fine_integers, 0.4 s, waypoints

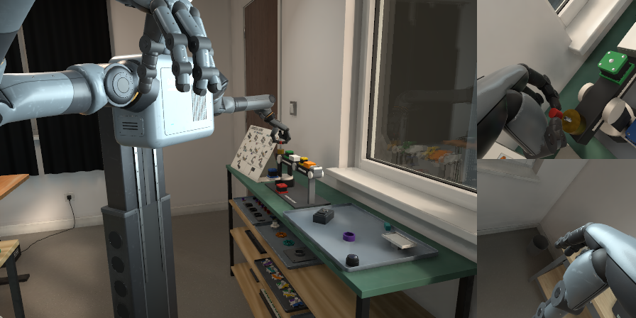R 456 -441 521, 0 0 -100, 98 -18 0, 96, tips 17 -13 122, 29 106 123, 6 107 125, -18 107 121. L 60 831 216, -2 1 -100, -90 -44 1, 2, tips 17 -33 107, 25 -57 108, 6 -45 63, -14 -43 56. Base. Camera 738 -767 515, -49 84 -21, 87 50 -2
45579,-44077,52078,-24114,-20133,-80,9600,1691,-1275,12193,2906,10599,12349,560,10701,12461,-1797,10680,12108,6023,83112,21612,26595,-16666,-278,190,1671,-3271,10679,2486,-5703,10849,560,-4519,6346,-1361,-4334,5610,0,0,0

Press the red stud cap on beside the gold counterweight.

45600,-44079,52071,-24115,-20133,-75,9600,1682,-1267,12195,2905,10593,12350,560,10697,12462,-1797,10676,12109,6171,83074,21469,27015,-16924,130,0,1832,-3910,10441,2441,-5081,10478,560,-4527,6347,-1342,-4344,5612,-1,1,1
